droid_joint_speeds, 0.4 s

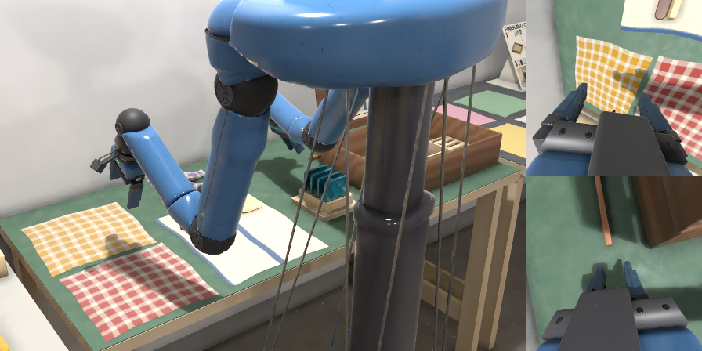R joints 21 30 71 -31 -98 79, 537 -510 866, -17 -47 -86, -96 27 5, 35. L joints -3 12 118 4 -105 -97, 550 170 964, 42 -10 -90, -88 20 -43, 94. Torso joints 673. Base. Camera -680 1035 1678, 60 -68 -42, -75 -66 -1

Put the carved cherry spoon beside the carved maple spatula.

[0.10, 0.12, -0.24, -0.05, 0.11, -0.03, 0.62, 0.00, 0.00, 0.00, 0.00, 0.00, 0.00, 0.00, 0.000, 0.000, 0.000, 0.000]
